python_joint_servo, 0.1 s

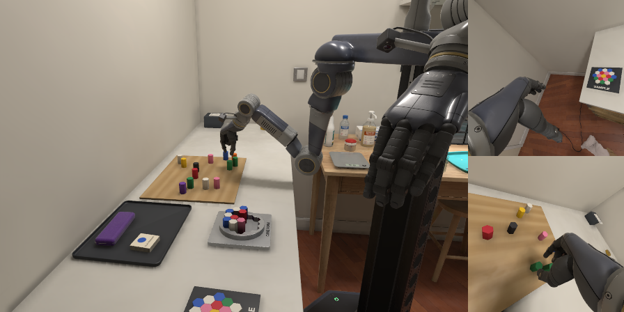R joints 88 17 -28 112 -11 -95 29, 222 -578 96, 1 0 -100, -3 -100 0, 16, tips 15 25 124, 15 69 125, 6 44 74, -10 40 66, -21 39 59. L joints 44 88 -52 89 62 -98 33, 559 240 353, 0 0 -100, -100 0 0, 96, tips 15 12 123, 21 -106 124, 4 -106 125, -13 -107 122, -28 -104 102. Torso joints 601. Base. Camera 957 401 522, -58 -74 -34, -79 62 -1
right.servo_j([1.537, 0.288, -0.490, 1.961, -0.192, -1.659, 0.504])
right.gripper.move(0.016)
right.move_thumb(0.015, 0.025, 0.124)
right.move_index(0.015, 0.069, 0.125)
right.move_middle(0.006, 0.044, 0.074)
right.move_ring(-0.010, 0.040, 0.066)
right.move_little(-0.021, 0.039, 0.059)
left.servo_j([0.774, 1.527, -0.911, 1.557, 1.081, -1.710, 0.574])
left.gripper.move(0.096)
left.move_thumb(0.015, 0.012, 0.123)
left.move_index(0.021, -0.106, 0.124)
left.move_middle(0.004, -0.106, 0.125)
left.move_ring(-0.013, -0.107, 0.122)
left.move_little(-0.028, -0.104, 0.102)
torso.move(0.601)
base.move(0.000, 0.000, 0.000)

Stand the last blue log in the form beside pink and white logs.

right.servo_j([1.548, 0.379, -0.432, 1.838, -0.214, -1.645, 0.574])
right.gripper.move(0.015)
right.move_thumb(0.015, 0.026, 0.124)
right.move_index(0.015, 0.068, 0.125)
right.move_little(-0.021, 0.039, 0.060)
